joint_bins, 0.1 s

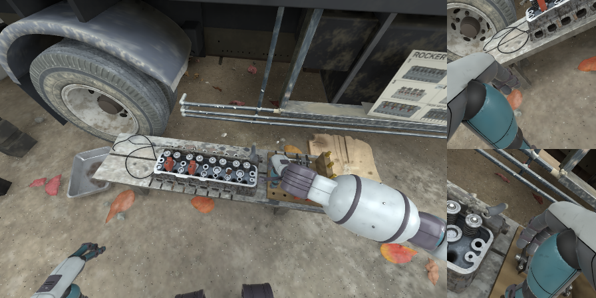R joints 48 56 -48 128 7 -77 77, 560 -252 512, 0 0 -100, 96 -27 0, 64, tips 22 16 153, 33 100 155, 9 101 155. L joints -28 31 25 135 30 -37 10, 282 423 493, 0 0 -100, -100 0 0, 119, tips 21 13 152, 30 -130 154, 6 -130 154. Torso joints 253. Base. Head -6 55. Camera 257 -7 1188, 57 -6 -82, -10 -100 0

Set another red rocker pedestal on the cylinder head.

123 140 130 129 130 138 133 138 128 128 128 128 128 128 128 128 128 128 128 128 128 128 128 128 255 128 128 128 128 128 128 128 128 128 128 128 128 128 128 128
